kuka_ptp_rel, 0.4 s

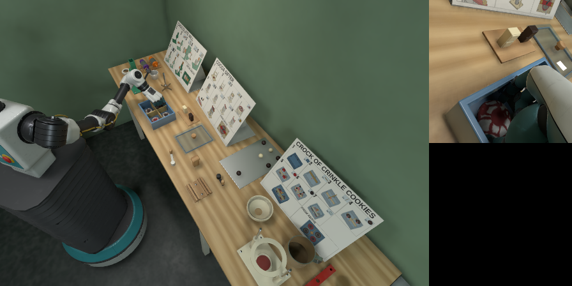R joints 50 -7 52 -42 -101 95, 598 -278 29, 4 0 -100, -12 -99 0, 31, tips 15 15 124, 15 78 126, 6 45 63, -10 43 56, -22 42 51. Torso joints 295. Base. Camera -323 -931 1072, 57 18 -80, 31 -95 0

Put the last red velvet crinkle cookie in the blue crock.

PTP_REL {A1 0.40, A2 -0.15, A3 2.17, A4 -0.46, A5 -1.94, A6 -1.67}
GRIP(33.3)
